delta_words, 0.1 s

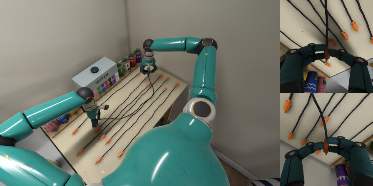R 49 689 684, 1 100 6, -100 2 -4, 6, tips 0 -13 130, 12 8 131, -12 10 131. L -254 690 321, -5 100 -2, 13 -1 -99, 6, tips 0 13 130, 12 -9 131, -12 -10 131. Base. Camera 786, -1 81 59, 100 2 0

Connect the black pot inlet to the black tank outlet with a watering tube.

R left 44 down 4 near 24 tipnear 1 ccw 9 close 6t500511494i500491494m500489494 L left 12 down 4 away 16 cw 9 close 6t500491494i500507496m500510494 B500500500
